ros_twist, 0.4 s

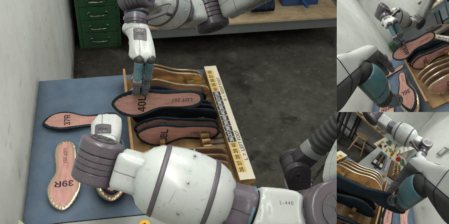R 652 42 191, 11 25 -96, 1 97 25, 3, tips 21 43 153, 30 65 155, 6 67 154. L 739 251 171, -1 -35 -94, 0 94 -35, 67, tips 22 -14 153, 30 -101 155, 6 -101 154. Base. Camera 712 1062 993, -10 -75 -66, -99 12 1

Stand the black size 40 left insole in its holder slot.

right_twist: {linear: {x: -0.119, y: -0.027, z: -0.005}, angular: {x: -0.49, y: -0.10, z: -0.01}}
right_gripper: {position: 0.000}
right_thumb: {thumb_x: 0.000, thumb_y: 0.000, thumb_z: 0.000}
right_index: {index_x: 0.000, index_y: 0.000, index_z: 0.000}
right_middle: {middle_x: 0.000, middle_y: 0.000, middle_z: 0.000}
left_twist: {linear: {x: 0.000, y: 0.003, z: 0.000}, angular: {x: 0.01, y: -0.01, z: 0.00}}
left_gripper: {position: 0.067}
left_thumb: {thumb_x: 0.000, thumb_y: 0.000, thumb_z: 0.000}
left_index: {index_x: 0.000, index_y: 0.000, index_z: 0.000}
left_middle: {middle_x: 0.000, middle_y: 0.000, middle_z: 0.000}
cmd_vel: {linear: {x: 0.000, y: 0.000}, angular: {z: 0.000}}
